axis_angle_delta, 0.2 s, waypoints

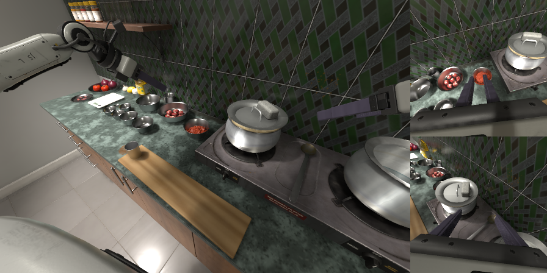R 584 -165 349, 64 36 -68, 50 -87 0, 100. L 595 414 329, 69 -28 -67, -37 -93 0, 27. Base. Head 23 40. Camera 148 33 547, 70 30 -64, 39 -92 0

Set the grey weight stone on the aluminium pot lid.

right position: -1.8 -2.2 -0.5; rotation: -0.34 0.84 -0.42 0.6
left position: 0.0 0.0 0.0; rotation: 0.69 -0.22 0.69 0.1
base: 0.0 0.0 0.0
